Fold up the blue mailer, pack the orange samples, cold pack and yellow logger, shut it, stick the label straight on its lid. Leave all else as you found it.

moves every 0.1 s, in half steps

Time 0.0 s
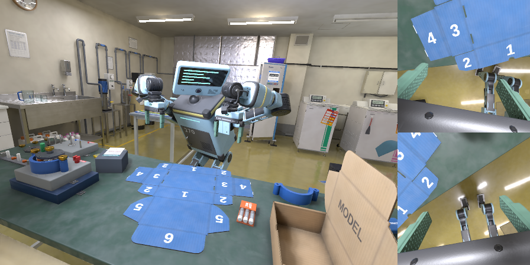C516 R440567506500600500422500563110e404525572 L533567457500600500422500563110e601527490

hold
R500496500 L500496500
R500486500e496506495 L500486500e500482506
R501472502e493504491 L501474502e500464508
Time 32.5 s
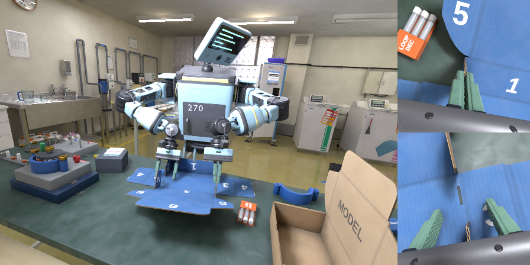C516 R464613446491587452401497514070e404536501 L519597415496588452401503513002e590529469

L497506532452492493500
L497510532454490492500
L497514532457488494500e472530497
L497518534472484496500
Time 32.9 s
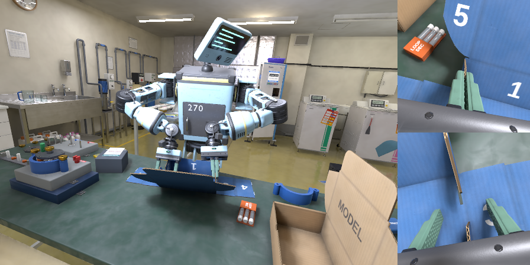C516 R464613446491587452401497514070e404536501 L518596422505563423401511503002e588534469

L496526537493480498500
L498532538509480504500
L500536537515482508500
L502540535516486514500
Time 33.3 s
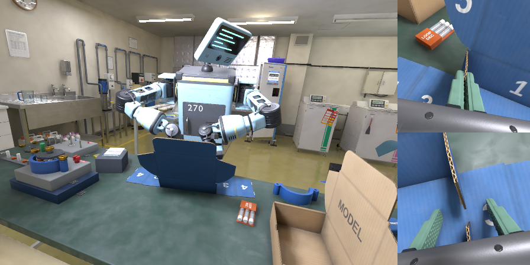C516 R464613446491587452401498514070e404537501 L518599429515561422401510489003e582539469

L500542531519492517500
L502544529522498521500e529516508
R498514499497502503480 L500544523523500523500e534512509
R498510499494502502500 L498536515519502515500
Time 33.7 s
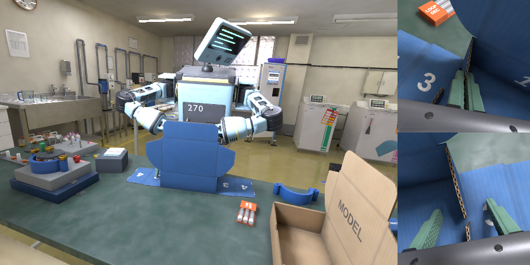C516 R464612446491587451401498514065e404537501 L518605436510571430401499485003e586542470

R497502497491502498460
R497500497491500496460
R497502497493500498463 L498518501505502503500
hold
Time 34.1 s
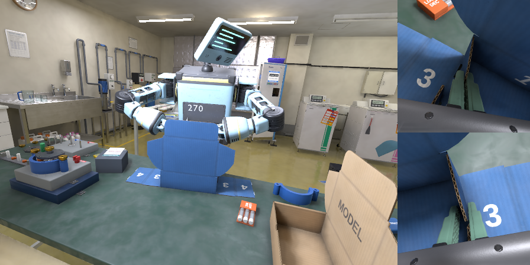C516 R464611446492585448401500515010e403537502 L518605436508573432401497485002e587542470

hold
hold
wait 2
L499502498500500500500
hold
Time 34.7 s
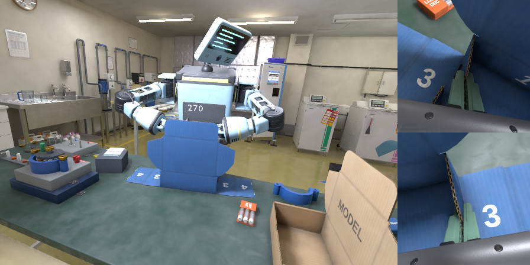C516 R464611446492585448401500515003e402537502 L518605436508573432401497485002e587542470

hold
hold
L499502498501500502510
hold
hold
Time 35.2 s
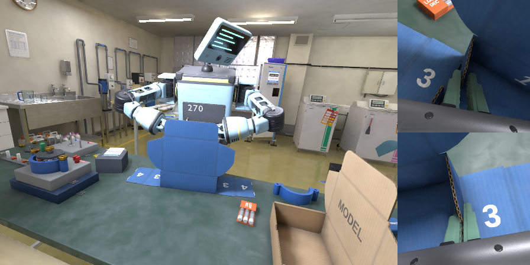C516 R464611446492585448401500515003e402537502 L518605436508573432401497485012e587542470

hold
L500496506502502501500
L499470532510506506500
L500444552517510510500
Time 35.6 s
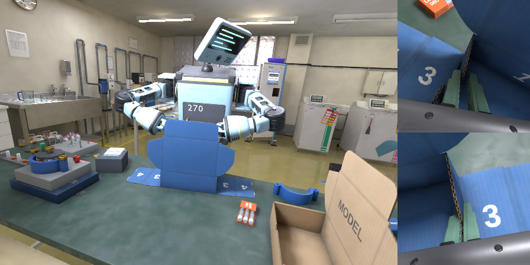C516 R464611446492585448401500515003e402537502 L518603439505575434401495487012e589541470

L512428551529516513503e564452507
L530432533536522517497e590444518
L558456508541524520500e615454538
L582484489543524519497e622470555
